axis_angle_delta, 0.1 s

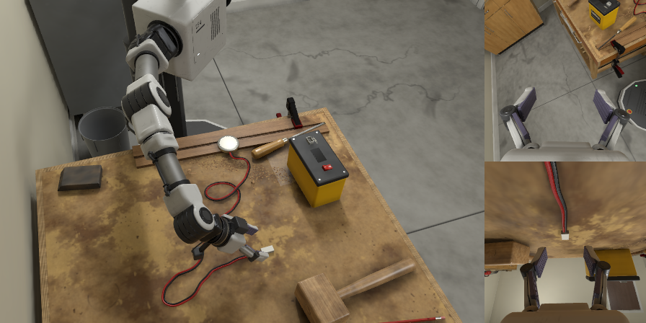R 627 -625 934, 48 48 -73, -71 70 0, 65. L 588 218 1241, 48 -54 -69, -87 -34 -34, 96. Camera 840 -1163 1924, -28 58 -76, 89 46 2

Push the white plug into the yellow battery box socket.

right position: 1.0 1.0 -2.3; rotation: 0.62 0.79 0.07 0.1; gripper: 2.8
left position: 0.1 0.0 0.0; rotation: -0.93 -0.35 -0.11 0.1
